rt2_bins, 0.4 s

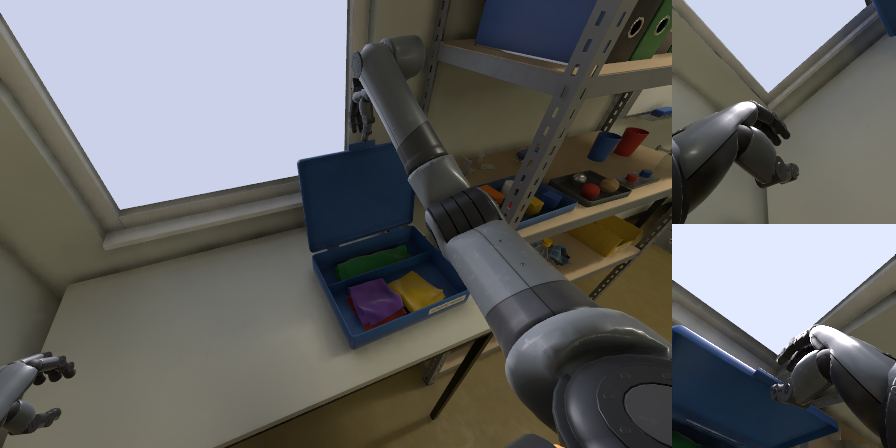R 778 -366 1206, 7 1 -100, 100 -2 7, 32, tips 17 23 124, 26 71 125, 6 71 124, -15 71 121. L 463 319 995, 30 -3 -95, -95 11 -30, 40, tips 16 -19 123, 26 -75 125, 6 -75 125, -15 -75 121. Base. Head -22 40. Camera 129 -32 1500, 71 -29 -64, -38 -93 0

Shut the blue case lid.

0 131 128 115 129 133 132 171 128 128 128 128 128 128 128 128 128 128 128 128 128 128 128 128 128 128 149 128 128 128 128 128 128 128 128 128 128 128 128 128 128 128 128 128
